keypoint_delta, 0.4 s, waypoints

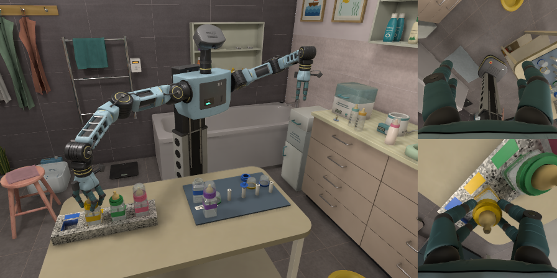R -447 636 792, 0 100 0, 91 0 -42, 33, tips 19 -25 131, 19 24 131, -19 24 131, -19 -24 131. L 503 388 1403, 0 100 0, -30 0 -95, 112, tips 19 66 131, 19 -66 131, -19 -66 131, -19 66 131. Base. Camera 757, 0 42 91, 100 0 0

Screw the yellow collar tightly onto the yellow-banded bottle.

R500500500514500498484500502t500508498i500489497m500488496r500512496 L500500500 B500500500
